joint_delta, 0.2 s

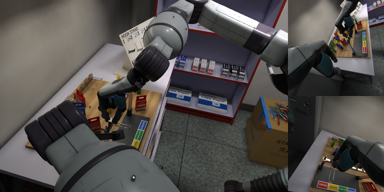R joints 132 22 -101 110 64 -77 104, 701 119 210, -2 16 -99, 99 -13 -4, 0, tips 22 45 153, 24 72 154, 9 56 78. L joints 134 70 -100 103 111 -59 -26, 710 332 253, 0 0 -100, -57 82 0, 11, tips 21 -36 153, 23 -81 155, 9 -54 93. Torso joints 419. Base. Camera 482 660 756, 16 -78 -60, -96 -26 8

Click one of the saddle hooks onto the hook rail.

R498495492497493499517500t503519493i503480492m500500500 L500500500501499500500501t500500500i500500500m500500500 B500500500
